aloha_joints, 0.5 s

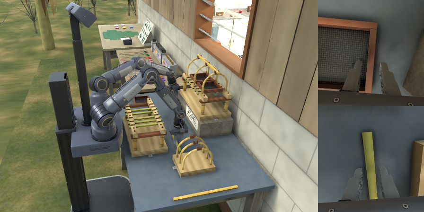R joints -23 61 -33 90 14 36 84, 519 -169 38, 0 0 -100, -100 0 0, 27. L joints 21 69 -5 39 -15 44 0, 701 451 49, 33 9 -94, 28 -96 1, 28. Torso joints 572. Base. Camera 53 -1481 1093, 22 84 -50, 97 -24 1
[0.368, 1.210, -0.083, 0.686, -0.263, 0.772, -0.006, 0.25, -0.398, 1.069, -0.569, 1.565, 0.243, 0.633, 1.459, 0.24, 0.572, 0.000, 0.000, 0.000]

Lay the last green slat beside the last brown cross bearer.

[0.368, 1.209, -0.083, 0.687, -0.262, 0.772, -0.006, 0.25, -0.364, 1.121, -0.548, 1.550, 0.256, 0.580, 1.446, 0.24, 0.572, 0.000, 0.000, 0.000]
